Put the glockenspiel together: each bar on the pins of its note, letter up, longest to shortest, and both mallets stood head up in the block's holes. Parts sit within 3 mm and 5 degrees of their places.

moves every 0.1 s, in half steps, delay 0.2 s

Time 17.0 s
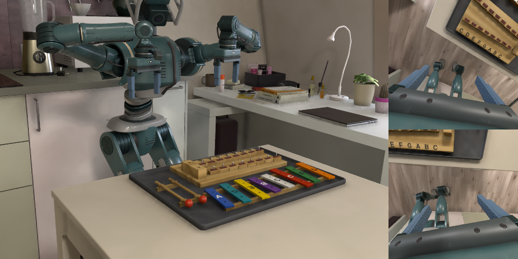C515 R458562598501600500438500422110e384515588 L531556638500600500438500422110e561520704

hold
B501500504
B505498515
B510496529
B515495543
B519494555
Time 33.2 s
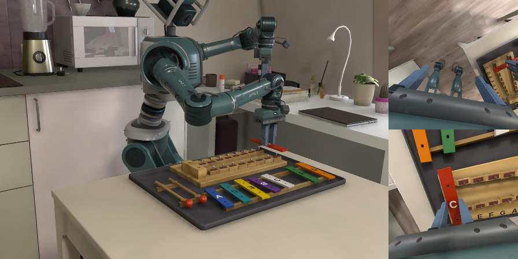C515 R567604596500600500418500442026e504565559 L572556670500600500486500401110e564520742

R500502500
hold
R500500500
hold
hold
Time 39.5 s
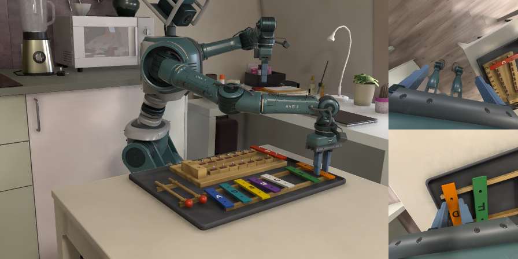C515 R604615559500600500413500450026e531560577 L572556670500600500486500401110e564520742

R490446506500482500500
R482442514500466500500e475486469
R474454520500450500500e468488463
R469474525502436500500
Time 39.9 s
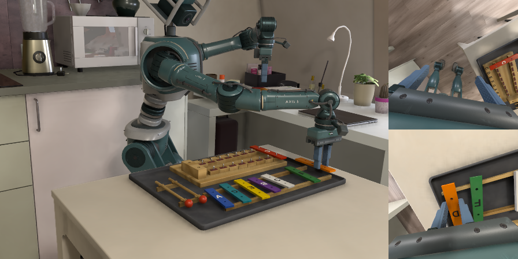C515 R603609559500600499416500446027e529558575 L572556670500600500486500401110e564520742

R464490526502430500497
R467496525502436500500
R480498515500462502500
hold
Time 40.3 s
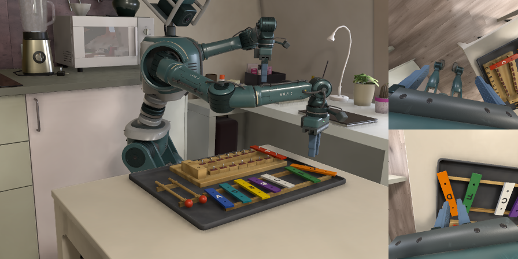C515 R597602564501600500447500415019e522557567 L572556670500600500486500401110e564520742

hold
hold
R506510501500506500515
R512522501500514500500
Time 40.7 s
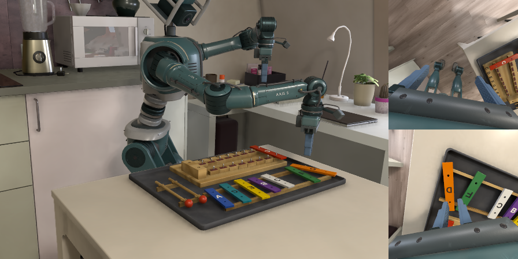C515 R594602566500600499462499407022e520558566 L572556670500600500486500401110e564520742

R516530502500520500500
R516530500500524500500
R514526502500520500500
R512520501500514500500
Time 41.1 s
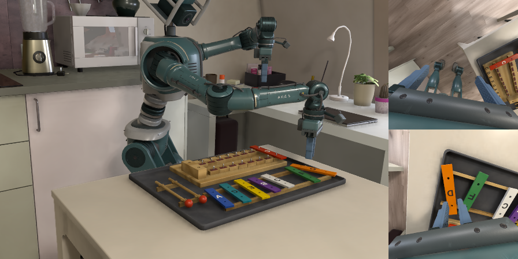C515 R596606566500600500454500411022e522559568 L572556670500600500486500401110e564520742

R506510501
hold
hold
hold
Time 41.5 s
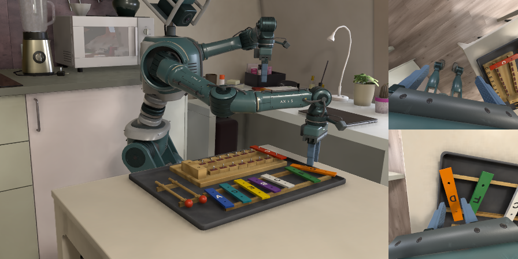C515 R599610567500600500445499416037e524560570 L572556670500600500486500401110e564520742

hold
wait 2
R500512500
R500526498
R500530500
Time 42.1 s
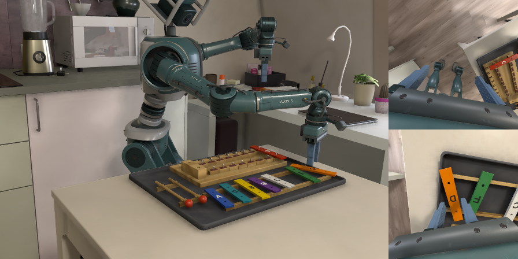C515 R599610567500600500445500416037e524560570 L572556670500600500486500401110e564520742

R500524500
hold
R500504500
hold
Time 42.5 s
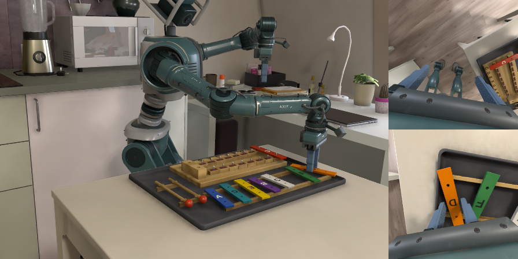C515 R599615566500600500445499416037e524562571 L572556670500600500486500401110e564520742

R500500500502500500485
hold
hold
R500500500500500498491
hold
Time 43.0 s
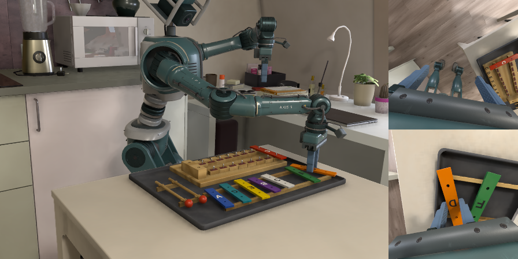C515 R599616566499600500445500416027e524563571 L572556670500600500486500401110e564520742

R500500500
hold
hold
R500480500
R500460500498498500500
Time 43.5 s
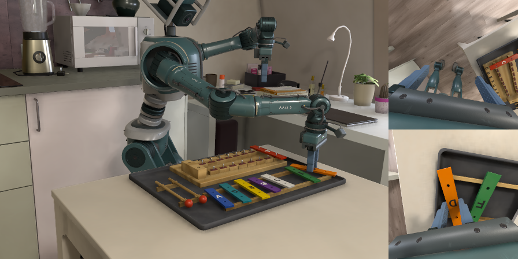C515 R599616567500600501445501416026e524563571 L572556670500600500486500401110e564520742

R493438502498494500500
R483432508500486502500
R473452516502464500500
R465482522502440500500
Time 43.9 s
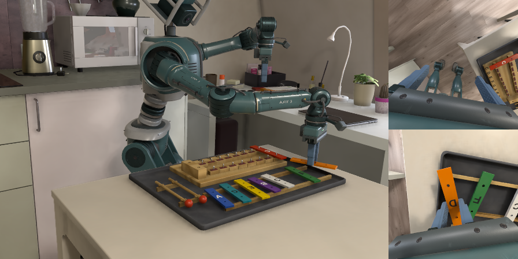C515 R598608567500600500447500415026e523560569 L572556670500600500486500401110e564520742

R464498522500428500500e468496473
R464500522500426502500
R465500522500426500500
R465502522502426500500
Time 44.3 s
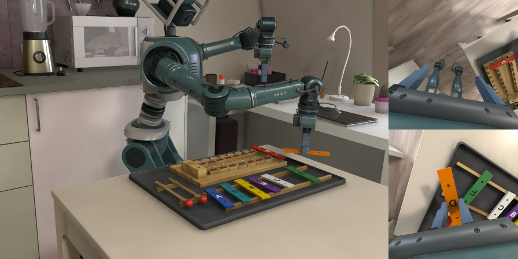C515 R592602571500600500483500402026e517559564 L572556670500600500486500401110e564520742

R466500520502426500500
R466500520500426502500
R468500521500426500500
R468500521500426500500
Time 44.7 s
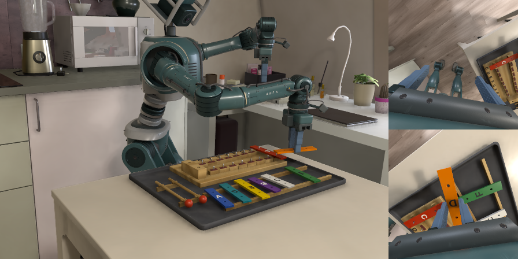C515 R584602575500600500537500407026e511559560 L572556670500600500486500401110e564520742

R466500520500426500500
R466500520500426500500
R466498520502426500500
R466498520501426502500
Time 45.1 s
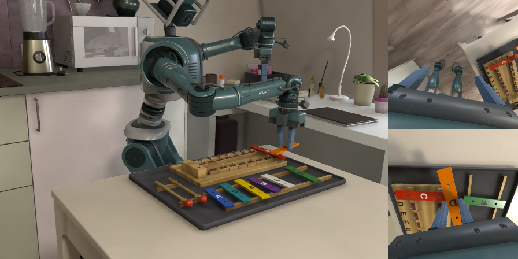C515 R577602580500600500580500440026e506558557 L572556670500600500486500401110e564520742

R466500520500426502500
R468500521500428500500e480488489
R468500521500426500500
R466500520500428500500
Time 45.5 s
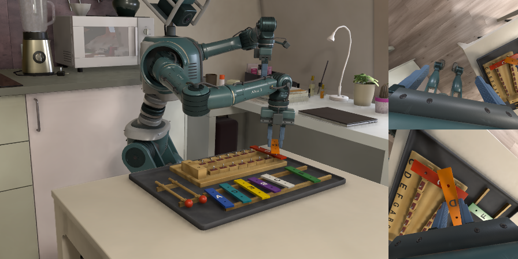C515 R570602584499600500600501491026e502557555 L572556670500600500486500401110e564520742

R466508518500432500500
R471518517502442500500
R483524510502466500500
R495524505500486500500
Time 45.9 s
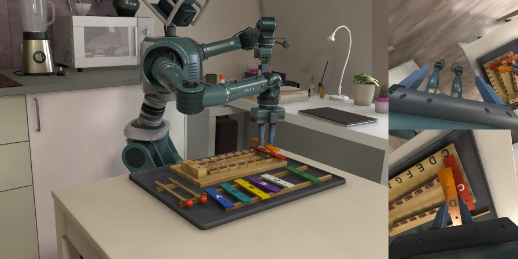C515 R563602589500600499590500543026e497556553 L572556670500600500486500401110e564520742

R500516502
R500506500
hold
hold
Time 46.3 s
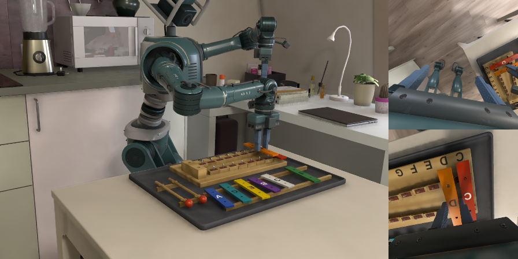C515 R561607590500600500582500557026e496557553 L572556670500600500486500401110e564520742

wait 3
R500504502
R497506503500498498500
R497508503
R500508500
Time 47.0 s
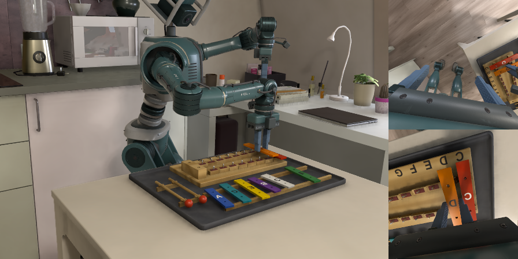C515 R561607590500600500582500557026e496557553 L572556670500600500486500401110e564520742

R500510500
R500512500
R500508500
R500504500
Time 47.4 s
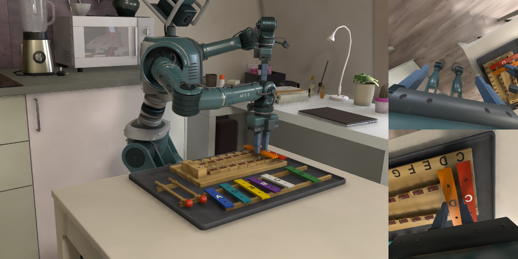C515 R561609590501600500582499558026e495557553 L572556670500600500486500401110e564520742

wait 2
R500500500
hold
R500500500500500500510
R500500500500500500507
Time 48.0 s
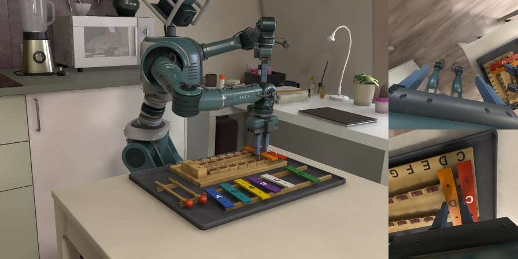C515 R560611590501600500582500558026e495558553 L572556670500600500486500401110e564520742

hold
hold
hold
hold
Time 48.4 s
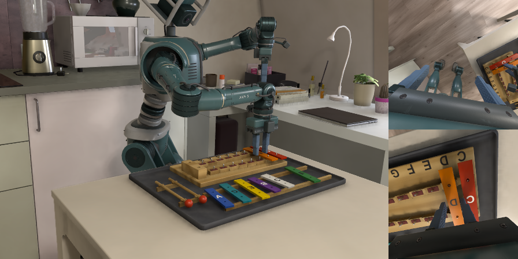C515 R560611590500600500582500558033e495557553 L572556670500600500486500401110e564520742

R502484500
R501466496500500500506
R494452474500502500500
R485456445500504500500
R479472418500504500500
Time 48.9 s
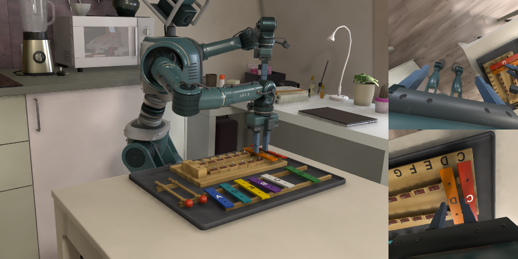C515 R560607590500600500582500558034e495556553 L572556670500600500486500401110e564520742

R477492405500504500500
R475502397500506500500
R473504396500506500500
R473504396500504500500
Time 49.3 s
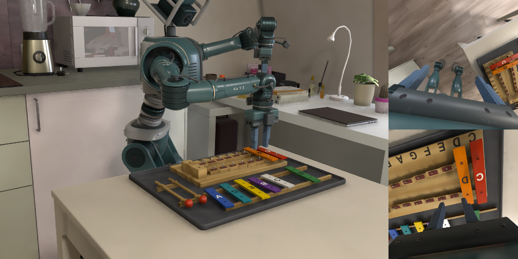C515 R556601574501600500583500555039e485551549 L572556670500600500486500401110e564520742

R475502397500504500500
R475504395500506502500
R477504397500506502500
R477506403498504500500
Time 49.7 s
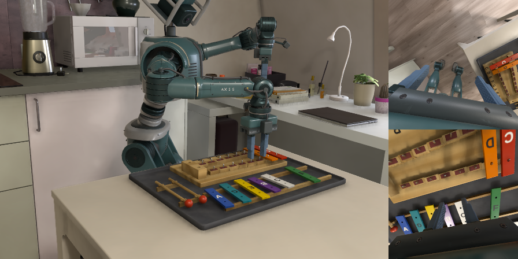C515 R551602552501600500585499552039e475546548 L572556670500600500486500401110e564520742

R477508412498504500500
R482518432
R489528454500502500500
R494532476
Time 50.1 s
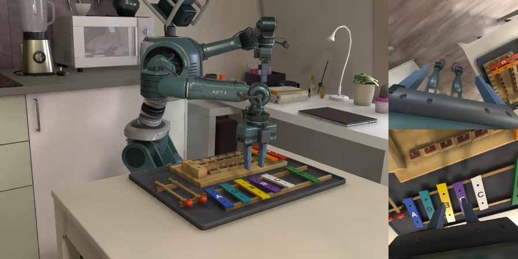C515 R545603531500600500587500549039e472544548 L572556670500600500486500401110e564520742

R498528493
R500516500
hold
hold
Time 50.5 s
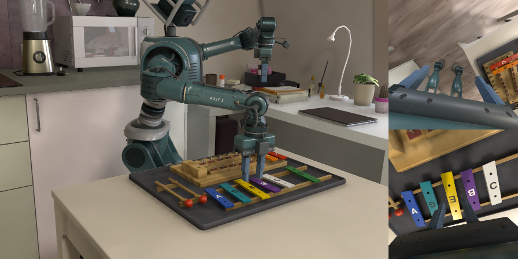C515 R543609525500600500588500548039e472545548 L572556670500600500486500401110e564520742

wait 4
R500508500
R498518500
R498524500
R500522500500502500500
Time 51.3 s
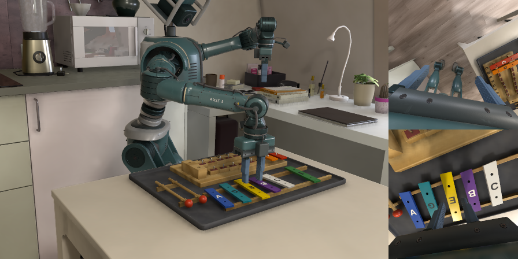C515 R544610525500600500588500548039e472546548 L572556670500600500486500401110e564520742

R500518500
R500514500
R500508500
R500504500
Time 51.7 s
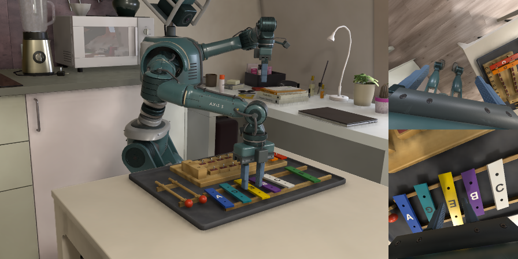C515 R543615525500600500588500547039e473546548 L572556670500600500486500401110e564520742

hold
R500500500500500500482
hold
hold
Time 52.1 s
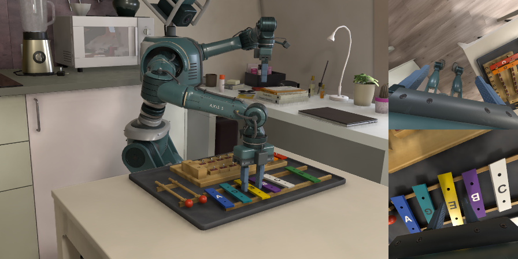C515 R543616525500600500588500547039e473547548 L572556670500600500486500401110e564520742

hold
hold
R500498500500500500492
hold
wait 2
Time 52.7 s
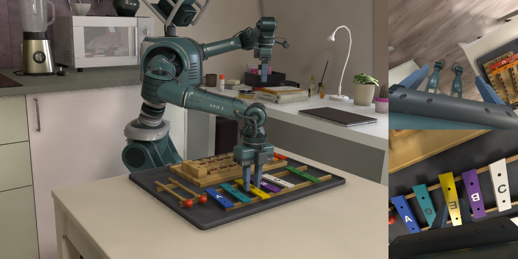C515 R543616525500600500588500547026e473547548 L572556670500600500486500401110e564520742

R500484500
R500464502
R501446513500498500500
R505438530
R508450560500496500500
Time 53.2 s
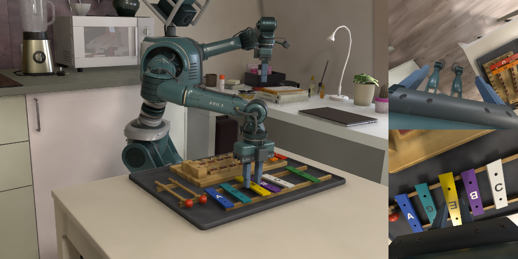C515 R543613525500600500588500547026e472546548 L572556670500600500486500401110e564520742

R511472585500496500500
R514490599500494500500
R514498600500494500500
R513502602502494500500
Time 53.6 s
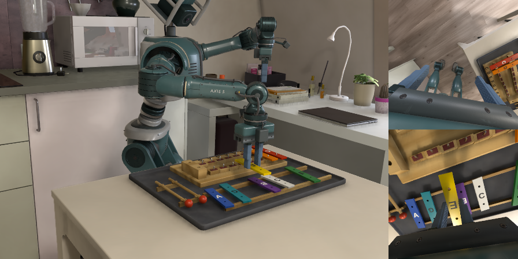C515 R544602534500600500587500549026e470543548 L572556670500600500486500401110e564520742

R515502603502494500500e527508499
R515500603500494500500
R514498599500496500500
R511502594502496500500
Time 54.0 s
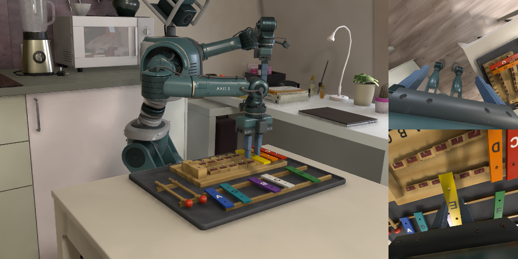C515 R548602559500600500585500553026e474545548 L572556670500600500486500401110e564520742

R511504585502496500500
R509510568500496500500
R508518551
R503524528
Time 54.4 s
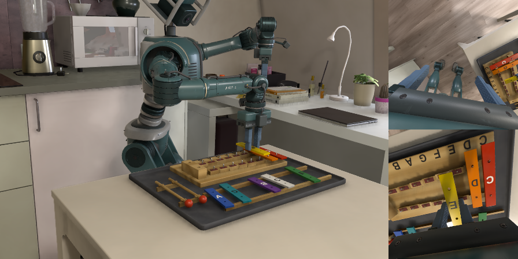C515 R551602579500600500583500556026e482549549 L572556670500600500486500401110e564520742

R502522509
R501514502
hold
hold
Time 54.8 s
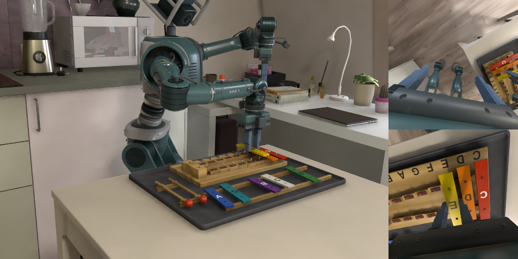C515 R552606586500600499582500557026e486552550 L572556670500600500486500401110e564520742

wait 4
R499502498500498500500
R499506496
R500508498
R500508500
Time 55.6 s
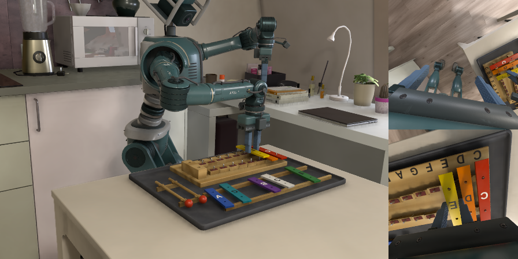C515 R552607586500600500582500558026e486553550 L572556670500600500486500401110e564520742

R500510500
R500512500
R500510500
hold
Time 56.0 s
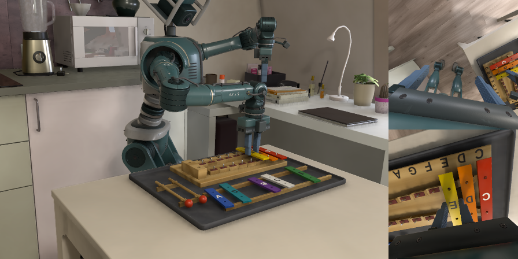C515 R552610586500600500582500558026e486553550 L572556670500600500486500401110e564520742

hold
R500500500
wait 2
R500500500500500500510
R500500500500500500507
hold
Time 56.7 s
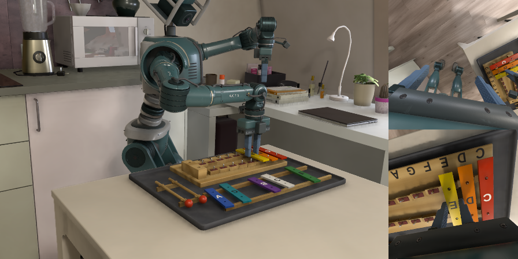C515 R552611586500600500582500558026e486553550 L572556670500600500486500401110e564520742

hold
hold
hold
R502482500
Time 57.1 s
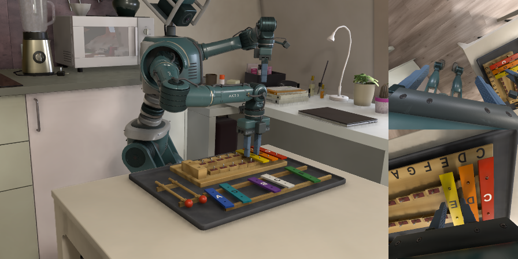C515 R552611586500600499582500558033e486553550 L572556670500600500486500401110e564520742

R505464497500500498506
R526454480500502498500
R549458461500504500500
R570476444502506500500
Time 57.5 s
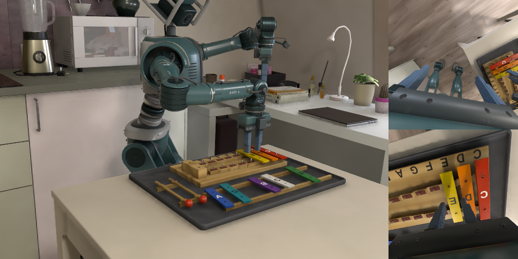C515 R553606585501600500582499557039e486553550 L572556670500600500486500401110e564520742

R581496434500508500500
R586504431500508500500
R586506431500508500500
R581508432498508500500
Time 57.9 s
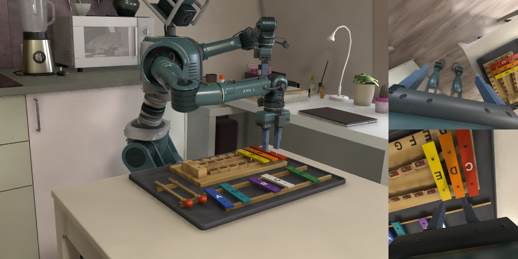C515 R568601573500600500585500553039e494554552 L572556670500600500486500401110e564520742

R573510440498506500500
R559520453498504500500
R542530465
R523534481499502498500
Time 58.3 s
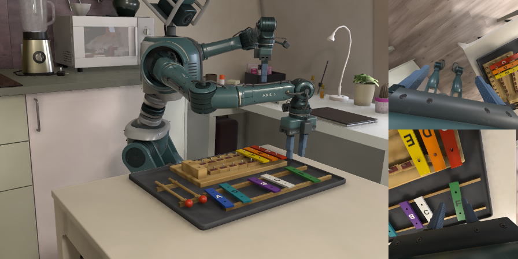C515 R584603559500600501587500549039e508556558 L572556670500600500486500401110e564520742

R508530494
R500518498
hold
hold
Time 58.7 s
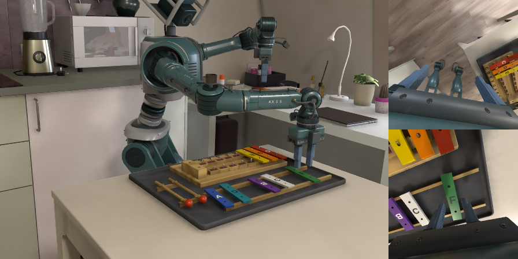C515 R588610556500600501588500548039e513558561 L572556670500600500486500401110e564520742

hold
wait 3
R498508500
R496518501
R498522501e499498498
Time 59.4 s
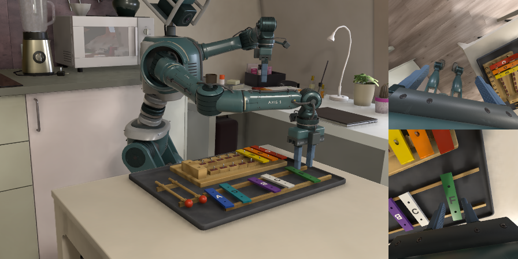C515 R588610556501600500588499548039e513558561 L572556670500600500486500401110e564520742

R498522500
R500518500
R500514500
R500508500
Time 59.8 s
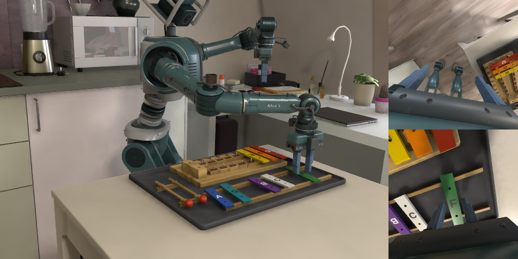C515 R588614556500600500588500548039e512558561 L572556670500600500486500401110e564520742

hold
hold
R500500500500500500482
hold
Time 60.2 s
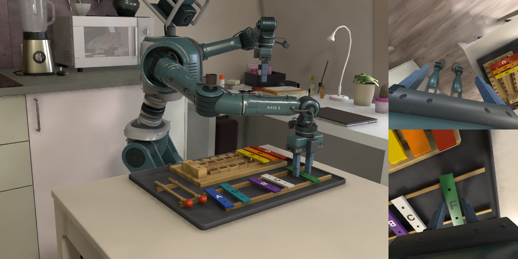C515 R588616556501600500588499548039e512559561 L572556670500600500486500401110e564520742

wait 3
R500500500500500500492
hold
hold
R500482500
R500462502500504500500
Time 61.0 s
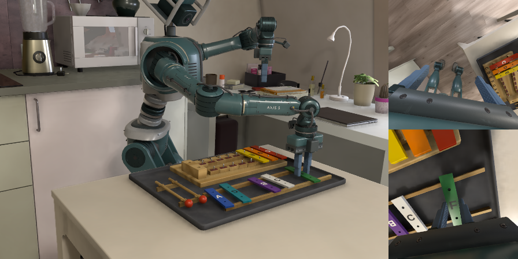C515 R588616556501600500588499548026e512559561 L572556670500600500486500401110e564520742

R493446504500518500500
R485444509500536502500
R476456513500554502500
R469474517500568500500
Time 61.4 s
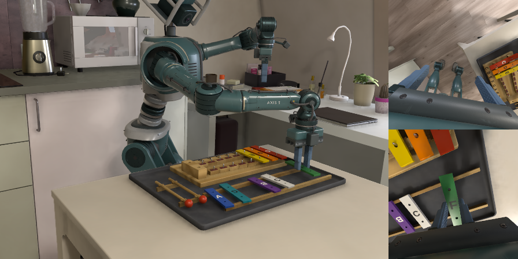C515 R588611556501600500589499546026e512557560 L572556670500600500486500401110e564520742

R466488518500570500500
R464494520502572500500
R466496520502572500500
R466498520500572502500
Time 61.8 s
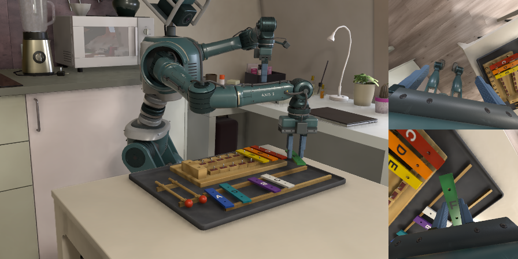C515 R581602559500600499600500499026e506556557 L572556670500600500486500401110e564520742

R466500520500572502500
R464500520500572500500
R464500520502572500500
R464500520502572500500
